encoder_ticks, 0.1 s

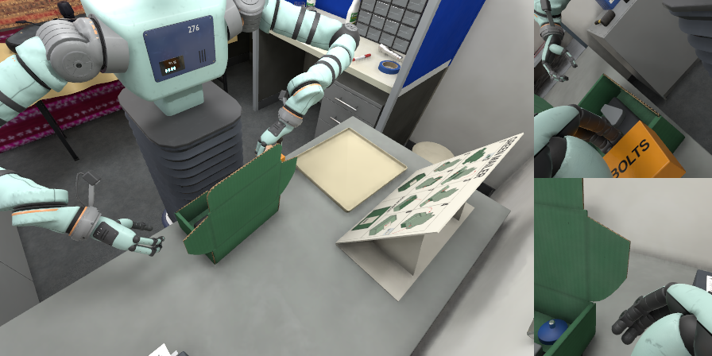R joints -4 73 -5 118 105 -44 34, 394 -292 945, -6 64 -77, 100 10 0, 30, tips 13 18 104, 18 60 105, 3 61 105. L joints 63 57 -66 120 104 -62 -4, 364 68 942, -1 1 -100, 2 100 1, 42, tips 11 -11 104, 17 -65 105, 3 -66 105. Torso joints 282. Base. Camera 771 -311 1484, -48 45 -75, 65 76 3
2002,2882,1988,3393,3238,1551,2433,30,13,18,104,18,60,105,3,61,105,2764,2695,1299,3416,3230,1347,1998,42,11,-11,104,17,-65,105,3,-66,105,282,0,0,2048

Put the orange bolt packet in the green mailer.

2001,2881,1989,3393,3239,1551,2432,30,13,18,104,18,60,105,3,61,105,2805,2590,1270,3376,3140,1348,2123,27,14,-37,99,17,-48,101,4,-56,102,282,0,0,2048
